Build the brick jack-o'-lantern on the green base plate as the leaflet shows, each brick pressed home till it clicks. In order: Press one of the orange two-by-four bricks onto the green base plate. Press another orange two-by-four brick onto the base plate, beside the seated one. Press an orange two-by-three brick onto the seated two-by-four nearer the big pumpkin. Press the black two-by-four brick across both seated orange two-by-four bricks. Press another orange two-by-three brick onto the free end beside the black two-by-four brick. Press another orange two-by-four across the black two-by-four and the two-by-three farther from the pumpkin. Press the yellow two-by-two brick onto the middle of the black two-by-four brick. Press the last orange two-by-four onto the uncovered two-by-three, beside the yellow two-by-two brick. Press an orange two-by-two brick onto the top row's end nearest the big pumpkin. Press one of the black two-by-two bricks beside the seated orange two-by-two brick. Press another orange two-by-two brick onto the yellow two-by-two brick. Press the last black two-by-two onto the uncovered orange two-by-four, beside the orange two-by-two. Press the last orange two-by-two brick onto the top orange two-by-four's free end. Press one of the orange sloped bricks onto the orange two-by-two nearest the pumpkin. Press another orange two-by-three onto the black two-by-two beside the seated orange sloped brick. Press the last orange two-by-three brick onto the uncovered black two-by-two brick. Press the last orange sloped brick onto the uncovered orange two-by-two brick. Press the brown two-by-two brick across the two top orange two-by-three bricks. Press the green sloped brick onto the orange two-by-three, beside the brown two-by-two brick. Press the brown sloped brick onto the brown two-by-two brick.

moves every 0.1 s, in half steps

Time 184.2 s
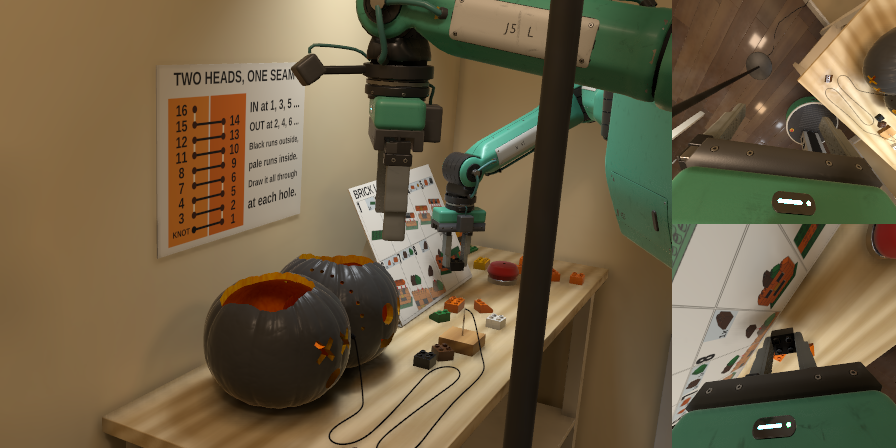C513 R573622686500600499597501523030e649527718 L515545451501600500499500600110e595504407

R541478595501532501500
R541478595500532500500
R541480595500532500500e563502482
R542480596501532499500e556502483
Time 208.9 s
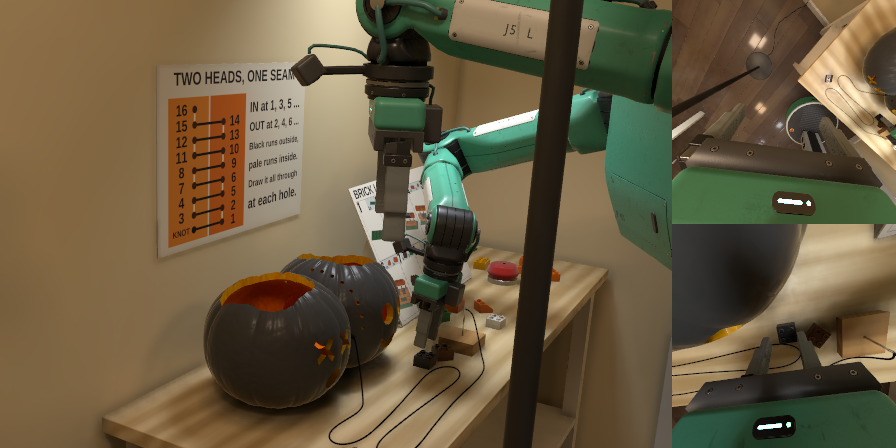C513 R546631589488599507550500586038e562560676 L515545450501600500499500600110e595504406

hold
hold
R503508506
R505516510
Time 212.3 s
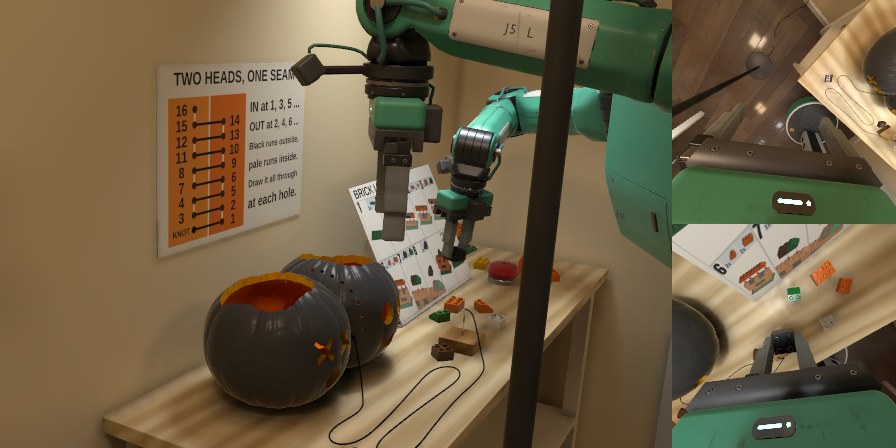C513 R564602636493599511584500555030e603538712 L515545451501600500499500600110e595504406

R544498606500522500500
R545498604501522501500
R544498603501522501500
R543498604501520499500
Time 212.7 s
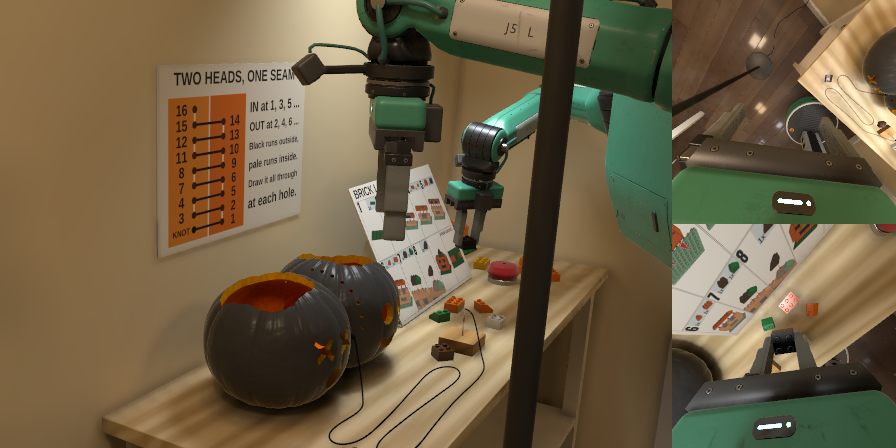C513 R574602659494599512592501540030e634527719 L515545451501600500499500600110e595504407

R540498604501520499500e620462496
R540498604500522500500e614472485
R536498606500522500500e598468482
R531498608501522499500e580472481
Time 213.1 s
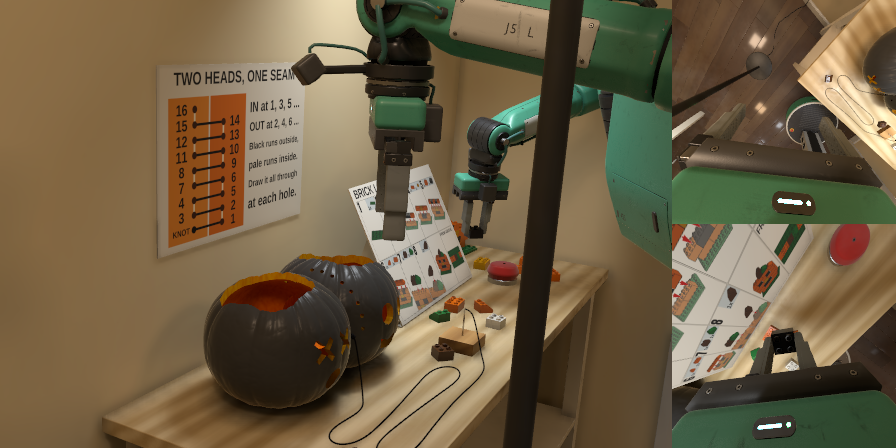C513 R581601682497599512597500525030e660519716 L515545451501600500499500600110e595504407

R526500608501520499500e563480482
R523500608501520501500e554482482
R520498608501522501500e543486485
R516498610500522500500e525494490
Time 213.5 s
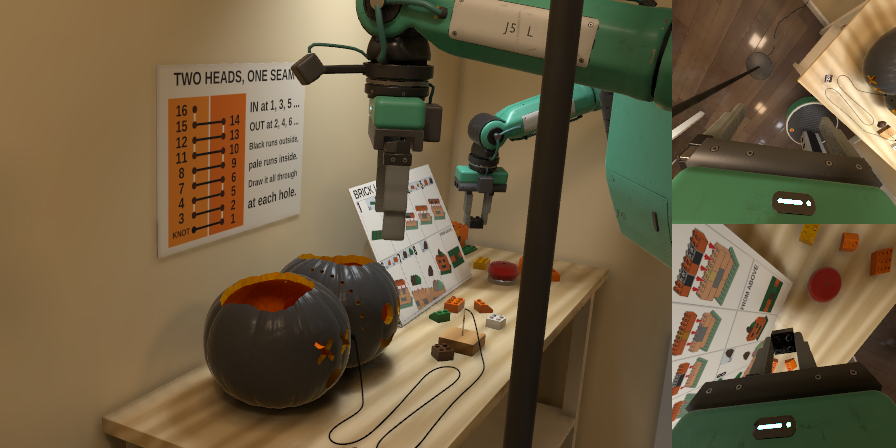C513 R586602706498599513600501508030e672515712 L515545451501600500499500600110e595504407

R512498611500522500500e510498495
R509498609501522499500e500500500
R509498609503522500500e496504502
R507498610501520501500e487506505
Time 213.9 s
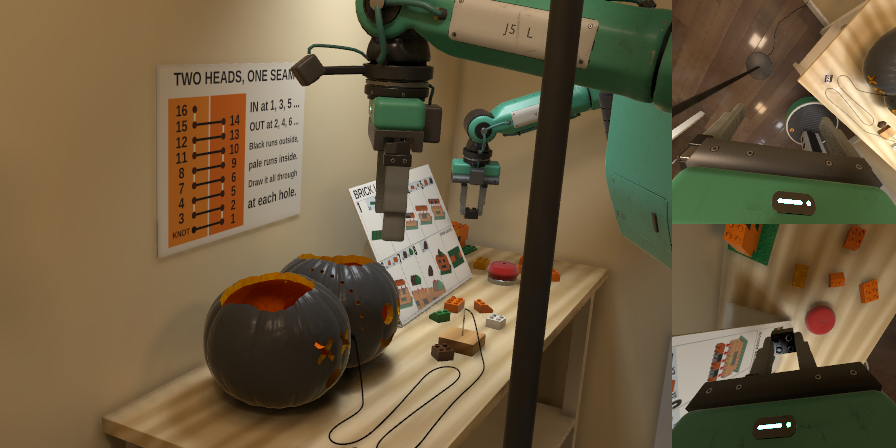C513 R587602731501599513600500492030e674515712 L515545451501600500499500600110e595504407

R507496610501520501500e486508506
R507498607501522501500e478510509
R507498607500522500500e471510511
R506498609501520499500e464512513
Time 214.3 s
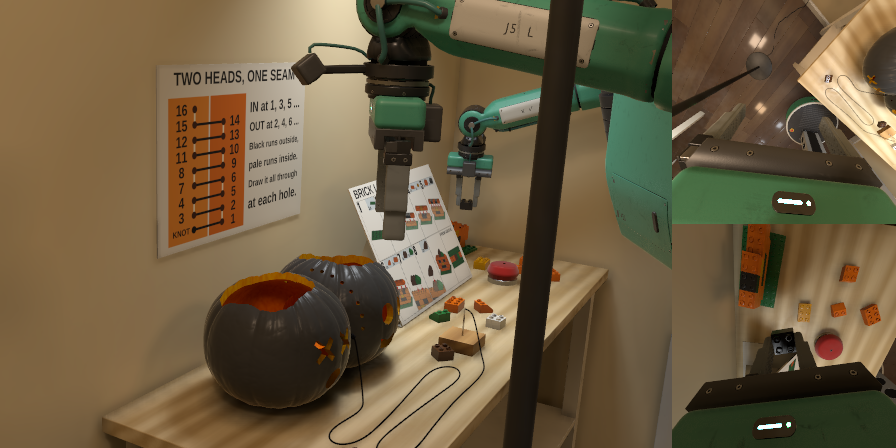C513 R588602755503599512597500476030e669517714 L515545451501600500499500600110e595504407

R507500610503520500500e455518516
R506502609501522501500e451516515
R507510607501522501500e443520515
R507520602503520500500
